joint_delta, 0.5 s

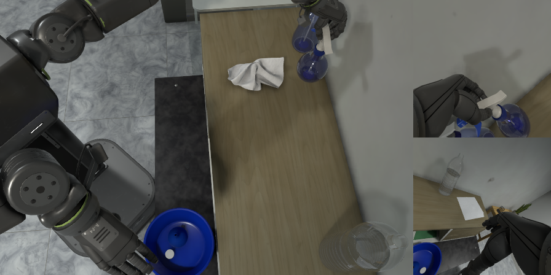R joints 133 14 -109 106 -89 72 -89, 473 35 625, 0 0 -100, 100 0 0, 81, tips 13 -10 103, 18 89 104, 3 90 105, -11 90 102, -24 88 86. L joints 40 88 -31 70 67 -60 27, 461 709 526, 6 6 -100, -73 -68 -8, 14, tips 13 -25 104, 17 -53 105, 3 -51 105, -10 -49 102, -23 -49 91. Torso joints 642. Camera 613 83 1174, -28 29 -91, 75 66 -2

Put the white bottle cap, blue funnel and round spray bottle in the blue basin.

R500500500500500500500500 L470601470760571494606486t498485496i499508497m500505498r500502500l500499500
